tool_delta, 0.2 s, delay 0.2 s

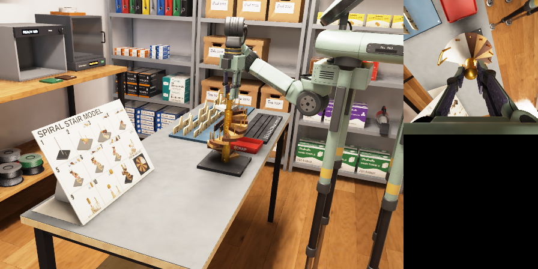R 121 306 1324, 0 100 0, 74 0 -67, 26. Base. Camera 604, 1 34 94, 100 -4 0

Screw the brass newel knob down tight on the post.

R499499500500500587474 B500500500
